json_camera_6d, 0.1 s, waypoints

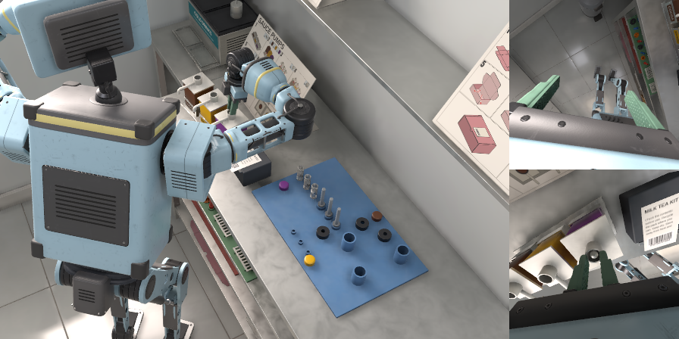R -79 -211 2034, -16 68 72, 33 72 -61, 19. L -576 -360 1839, -1 65 76, 97 18 -14, 110. Base. Camera 1578, 1 -65 -76
{"right": {"position": [-0.079, -0.211, 2.034], "rotation": [0.929, -0.141, 0.343, 0.333, 0.722, -0.606], "gripper": 0.019}, "left": {"position": [-0.576, -0.360, 1.839], "rotation": [0.224, -0.740, 0.635, 0.975, 0.178, -0.136], "gripper": 0.110}, "base": [0.000, 0.000, 0.000]}

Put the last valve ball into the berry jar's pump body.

{"right": {"position": [-0.079, -0.212, 2.034], "rotation": [0.930, -0.142, 0.339, 0.333, 0.713, -0.617], "gripper": 0.024}, "left": {"position": [-0.576, -0.361, 1.839], "rotation": [0.223, -0.739, 0.636, 0.975, 0.177, -0.137], "gripper": 0.110}, "base": [0.000, 0.000, 0.000]}
